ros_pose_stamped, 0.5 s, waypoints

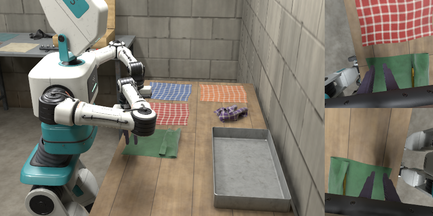R 287 31 58, 6 -1 -100, -99 9 -6, 26. L 310 245 59, 6 -1 -100, 99 -10 6, 26. Base. Camera 432 -1441 876, -1 91 -41, 100 1 0
right_pose: {position: {x: 0.2874, y: 0.0307, z: 0.0583}, orientation: {x: -0.673, y: 0.739, z: -0.021, w: 0.019}}
right_gripper: {position: 0.0258}
left_pose: {position: {x: 0.3100, y: 0.2448, z: 0.0590}, orientation: {x: 0.741, y: 0.671, z: 0.019, w: 0.022}}
left_gripper: {position: 0.0262}
base: {forward: 0.0000, left: 0.0000, turn_left: 0.000}

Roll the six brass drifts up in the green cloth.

right_pose: {position: {x: 0.2733, y: 0.0345, z: 0.0516}, orientation: {x: -0.673, y: 0.740, z: -0.001, w: 0.002}}
left_pose: {position: {x: 0.2955, y: 0.2483, z: 0.0529}, orientation: {x: 0.741, y: 0.671, z: 0.002, w: 0.002}}
base: {forward: -0.0001, left: 0.0000, turn_left: 0.000}
